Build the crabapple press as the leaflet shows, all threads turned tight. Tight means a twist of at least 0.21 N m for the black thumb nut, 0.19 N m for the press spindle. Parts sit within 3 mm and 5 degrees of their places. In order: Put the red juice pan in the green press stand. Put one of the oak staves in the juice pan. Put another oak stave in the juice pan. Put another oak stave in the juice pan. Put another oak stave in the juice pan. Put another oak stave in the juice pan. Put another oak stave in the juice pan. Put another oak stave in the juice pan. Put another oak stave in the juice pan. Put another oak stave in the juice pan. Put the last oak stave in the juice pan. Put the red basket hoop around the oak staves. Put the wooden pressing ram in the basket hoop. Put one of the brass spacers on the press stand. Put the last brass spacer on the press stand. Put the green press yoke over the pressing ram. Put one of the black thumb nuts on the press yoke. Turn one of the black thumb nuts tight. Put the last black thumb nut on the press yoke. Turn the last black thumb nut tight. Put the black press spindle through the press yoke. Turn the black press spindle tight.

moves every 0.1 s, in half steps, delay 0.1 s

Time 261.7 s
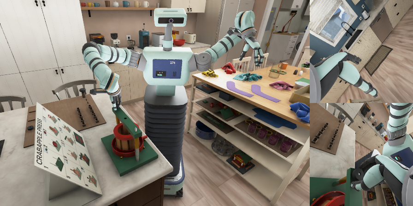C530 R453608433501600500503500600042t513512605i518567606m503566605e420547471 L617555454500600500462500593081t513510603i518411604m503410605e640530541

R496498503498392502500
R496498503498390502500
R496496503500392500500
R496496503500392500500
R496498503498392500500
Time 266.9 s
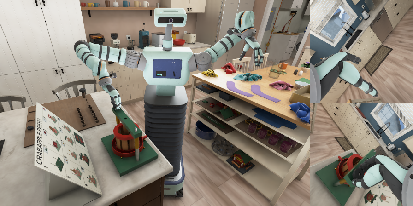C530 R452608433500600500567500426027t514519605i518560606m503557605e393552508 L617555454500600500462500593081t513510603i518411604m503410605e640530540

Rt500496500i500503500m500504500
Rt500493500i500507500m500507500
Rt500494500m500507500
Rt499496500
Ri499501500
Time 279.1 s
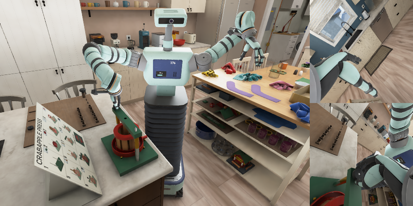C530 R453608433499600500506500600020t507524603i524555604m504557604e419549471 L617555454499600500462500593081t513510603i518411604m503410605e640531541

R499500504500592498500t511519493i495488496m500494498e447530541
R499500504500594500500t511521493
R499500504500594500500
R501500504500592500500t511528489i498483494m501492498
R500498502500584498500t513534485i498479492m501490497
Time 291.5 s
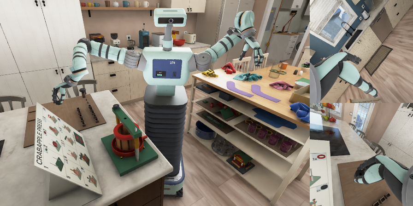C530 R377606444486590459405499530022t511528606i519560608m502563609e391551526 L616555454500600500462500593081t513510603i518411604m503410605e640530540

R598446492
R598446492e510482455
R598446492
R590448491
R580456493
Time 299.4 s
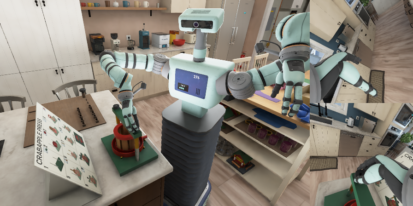C530 R483605390540591490479498402021t511528606i519560608m502563608e436561483 L586555350500600500526500597081t513510603i518411604m503410605e657530405

R507504503502588502500e510488466
R506502501500604500500
R506502499500606500500
R506502499500606500500e564442396
R506502497500606500500e590416394
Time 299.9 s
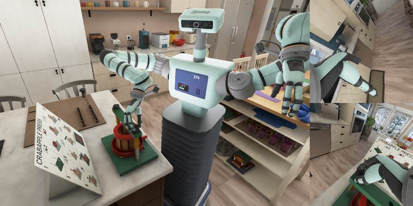C530 R484605389524591467421499439021t511528606i520560608m502564608e441555471 L587555350500600500526500597081t513510603i518411604m503410605e657531405

R506500497500606502500e607418398
R504500497500606502500
R501500496500606502500
R499500496500604500500
R500500498500604500500
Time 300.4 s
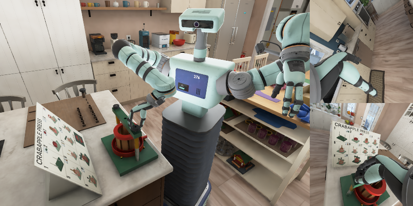C530 R483605387485591462405498532021t510528606i519560608m502564609e466541446 L587555349500600500526500597081t513510603i518411604m503410605e657530405

R500500498500606500500
R500500498500606500500
R498500498500604500500
R496500501500604500500
R496500501498598502500
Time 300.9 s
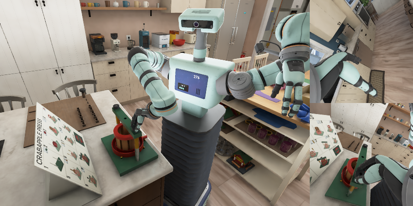C530 R482606386460592492474497597021t510528606i520560608m502564609e485547433 L586555349500600500526500597081t513510603i518411604m503410605e657530405

R500498500498560500500
hold
R502498502498504500500
hold
hold
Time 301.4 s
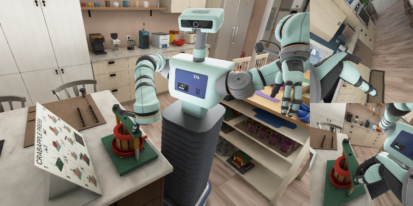C530 R481606387461591510520497598021t511528606i520561608m502565609e493553429 L586555350500600500526500597081t513510603i518411604m503410605e657530405

Rt497493499i500503500m500505500
Rt498494498i500506499m500508499
Rt500496498i499506499
Rt499492498i499506499m500507499
Rt499493500i499502500m500501500
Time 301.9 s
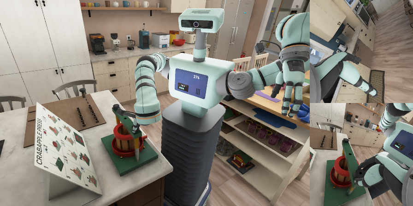C530 R481606386461591510521498598031t509524604i520566607m502571608e493554429 L586555349500600500526500597081t513510603i518411604m503410605e657530405

Rt498495501i499498501m500498501
R499498506t499499501i500496500m500497500
Rt499502501i500497500
Rt500502500
Ri500498499
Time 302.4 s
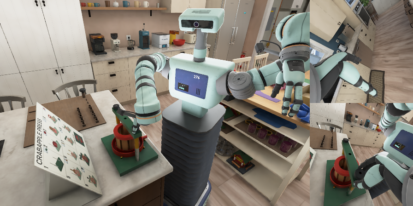C530 R481606386461591510521498598037t508519605i519566607m502571608e492554429 L586555350500600500526500597081t513510603i518411604m503410605e657530405

hold
Ri500497499
Ri500496499
Ri500496500
R500498508501476494500t505492500i498500499m501496498e489482506
R502498510499434482500i498502499
R504498509499406474500t504493500i498503498m501497498
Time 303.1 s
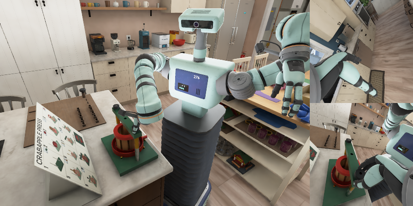C530 R481606387463593505507497600037t510517605i518564606m502568607e491552429 L587555349500600500526500597081t513510603i518411604m503410605e657530405

R502496510503396473500i500502499
R498498511511396473500i500501500
R498498511516396477500
R497498507519396480500e458476534
R497500505524396485500
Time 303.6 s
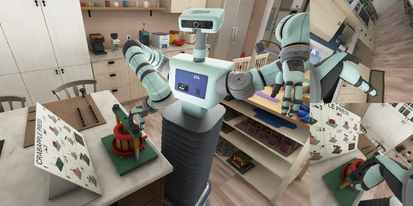C530 R483606388492599490420499560042t513512605i517567605m503567605e477539439 L586555350500600500526500597081t513510603i518411604m503410605e657530405

R497500505521396492500
R497498505509396496500
R497496505502398498500
R497498505500396500500e435504557
R498498502500396500500
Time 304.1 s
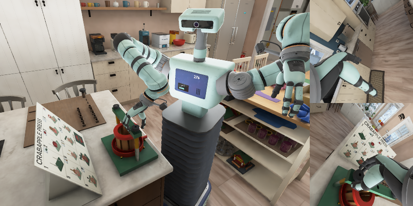C530 R482607388500600500403500475042t513512605i517567605m503567605e465534451 L587555349500600500526500597081t513510603i518411604m503410605e657530405

R498498502500396498500
R498498500500396498500
R498498502500396498500
R498496502498420498500
R498496500497462496500
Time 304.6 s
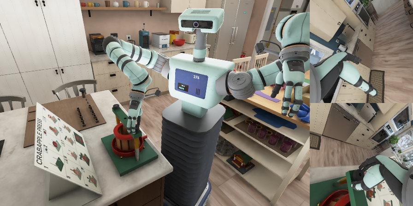C530 R482607388499600500477500403042t513512605i517567605m503567605e448540468 L586555349500600500526500597081t513510603i518411604m503410605e657531405

hold
hold
hold
hold
R499498504
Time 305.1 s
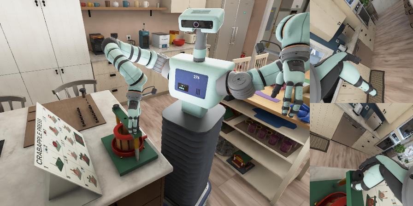C530 R482607388500600500486500401042t513512605i517567605m503567605e445542471 L587555349500600500526500597081t513510603i518411604m503410605e657530405

R497500507
hold
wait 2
Rt500505500i500495500m500495500
Ri500490500
Rt500505500i500493500m500495500
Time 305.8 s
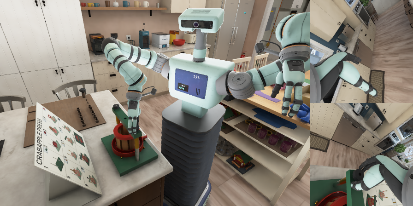C530 R482607388501600500485500401042t513512605i517567605m503566605e445542472 L586555349500600500526500597081t513510603i518411604m503410605e657530405

Rt500505500i500495500m500495500
Rt500504500i501500500m500495500
Rt500504500
Rt500508498i500493499m500498499
Rt502523493i499483495m500494497
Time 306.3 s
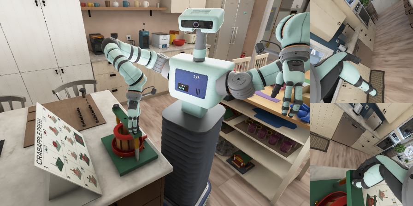C530 R482607388501600500485500401028t513518605i518560605m503558605e445542472 L586555349500600500526500597081t513510603i518411604m503410605e657530405

Rt503531487i499477492m501490496
Rt503528489i499480493
R498496502500522502500t503529488i499479492m501490496
R498496502502562502500t502525491i498481494m500491497
R498496502500590500500t502522493i498484495m500492498
R500496502498600500500t501518494i498486496m500494498
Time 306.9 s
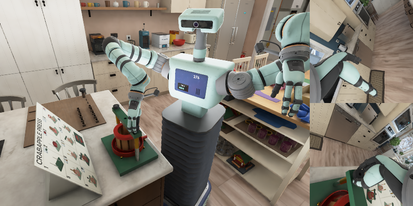C530 R482607388500600501465501406023t513522604i519558605m504557605e448540468 L586555350500600500526500597081t513510603i518411604m503410605e657530405

R498496502500602502500t501513496i499490497m500497499
R499496504500600502500t501511497i499491498
R501496504500600500500t501510498i499493499m500498500
R501496504500600500500t501512497i499492498m500497499
R501496504500598502500t502517496i499489497m500496499
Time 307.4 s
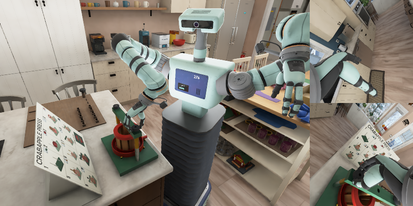C530 R482607388501600500403501475025t513520604i518558605m503557605e464535451 L587555349500600500526500597081t513510603i518411604m503410605e657530405

R501496504500598502500t503519495i499488496m500495498
R501496504500598500500t503521494i499486496m501494498
R501496504500600500500e534534463
R501494504500600500500t502519494
R502496502500598500500t502518495i500487496
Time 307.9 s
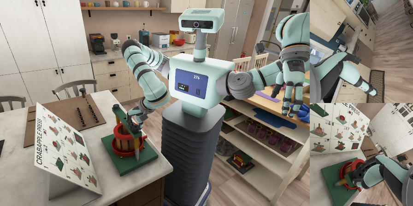C530 R482607388500600500423500564024t513521604i517558605m503557605e477540439 L586555349500600500526500597081t513510603i518411604m503410605e657530405

R502496502500598500500t502517495i500488496m500495498
R502494502498598500500t502515496i500488497
R500496502498598500500t502514496i499489497
R500496502500598500500i499488497
R500496502500576500500e459538510
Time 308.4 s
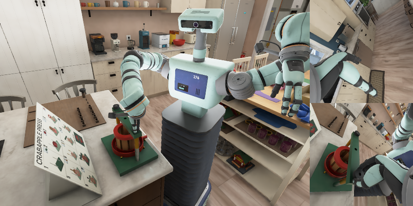C530 R482607388500600500507500600024t514521604i519559606m503558605e477551435 L586555350500600500526500597081t513510603i518411604m503410605e657531405

R498496502500536500500
Rt500517495i498485496m500494498
Rt501518495m500493498
hold
Rt501509498i500492498m500497499
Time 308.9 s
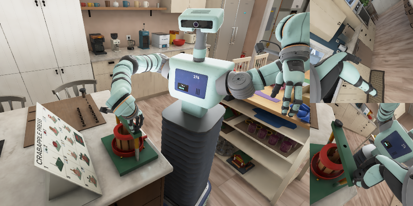C530 R482607388500600501542499591024t514521604i518559606m503557605e472556436 L586555350500600500526500597081t513510603i518411604m503410605e657530405

Rt499500500i501500500m501500500
Rt500499500i501501500m500501500
Rt500498500i500502500m500502500
R501496504t500498500i500502500m500502500
Rt500497500i500502500m500503500
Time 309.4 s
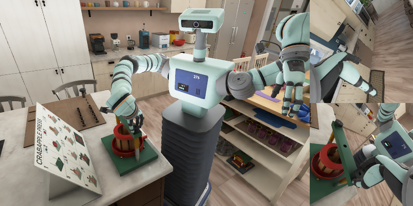C530 R482607388500600500541500591028t514519604i519561606m503560605e472556436 L587555349500600500526500597081t513510603i518411604m503410605e657530405

Rt499493500i499507500m500507500
Ri499505500
hold
Ri500500499
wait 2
R499498504500478500500
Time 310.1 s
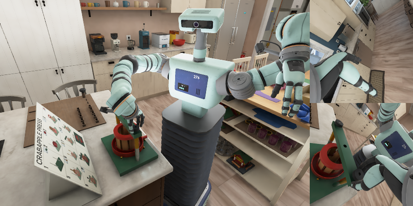C530 R482607388500600500541500591041t513512604i518566605m503567605e472555437 L586555349500600500526500597081t513510603i518411604m503410605e657530405

R501498504500438500500
R501496504500410500500
R501496506500402500500
R501496506500400500500
R499496506498402500500
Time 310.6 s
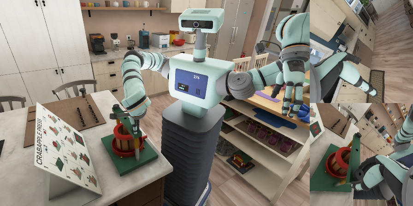C530 R482607388500600500483500599042t513512604i518566605m503567605e479548435 L587555349500600500526500597081t513510603i518411604m503410605e657530405

R497498505498402500500e484468521
R497498505500402500500
R499496504500402500500
R500496502500402500500
R500496502500402500500
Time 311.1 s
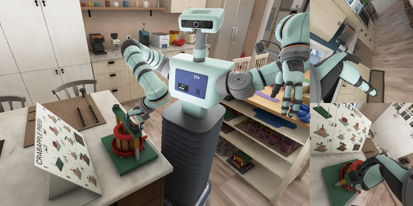C530 R482607388500600500410500544042t513512604i518566605m503567605e474538442 L586555349500600500526500597081t513510603i518411604m503410605e657530405

R499498504500404498500e448488546
R499498504500402498500
R499498504500402498500
R498498502500402498500
R498498502500402498500
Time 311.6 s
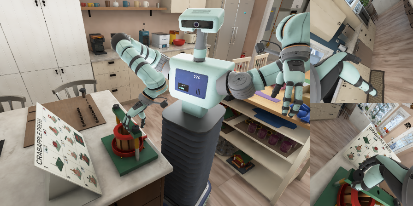C530 R482607388500600500412500453042t513512604i518566605m503567605e461535455 L586555349500600500526500597081t513510603i518411604m503410605e657530405

R498498502500402498500
R498498502500402498500
R498498502500404498500
R498498502500402498500
R496496501498424498500
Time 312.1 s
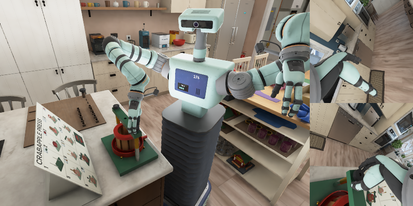C530 R482607388500600501486501401042t513512604i518566605m503567605e446541471 L586555350500600500526500597081t513510603i518411604m503410605e657530405

R496496499497466496500
R500498500500492498500
hold
hold
hold
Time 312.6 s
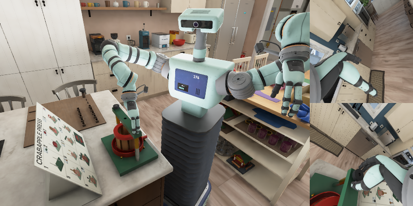C530 R482607388500600500521500402042t513512604i518566605m503567605e443545474 L586555349500600500526500597081t513510603i518411604m503410605e657530405

Rt500503500i500498500m500497500
Rt500505500i500492500m500495500
Rt500505500i500495500m500495500
Rt500505500i500496500m500495500
Rt500504500i500496500m500495500
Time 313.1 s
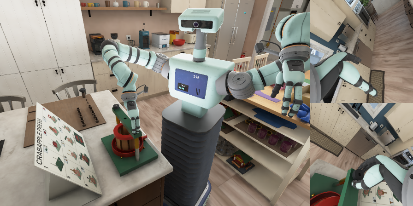C530 R482607388500600500521500402032t513516605i518561605m503562605e443545474 L586555349500600500526500597081t513510603i518411604m503410605e657530405

Rt500504500m500495500
Rt499500500i500501500m500499500
Rt501517495i499490497m500495498
Rt503534486i499479492m500490495
Rt506543476i499471487m501485493
R500496502500508500500
